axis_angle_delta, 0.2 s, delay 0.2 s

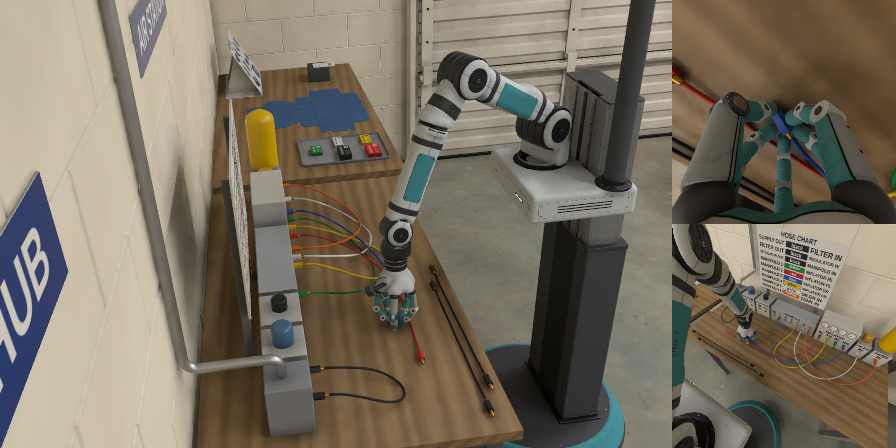R 524 248 17, 4 13 -99, -27 -95 -14, 27, tips 0 -27 145, 15 -5 142, 11 15 143, -11 15 143, -16 -5 142. Base. Camera 805 1659 1118, -9 -87 -49, -99 13 -5

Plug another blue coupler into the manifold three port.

position: -0.1 -0.1 0.0; rotation: 0.98 -0.17 -0.01 3.0; gripper: 1.1; thumb: 0.0 0.6 -0.1; index: -0.1 0.0 -0.1; middle: -0.2 -0.2 -0.1; ring: 0.1 -0.2 -0.1; little: 0.1 0.0 -0.1
base: 0.0 0.0 0.0
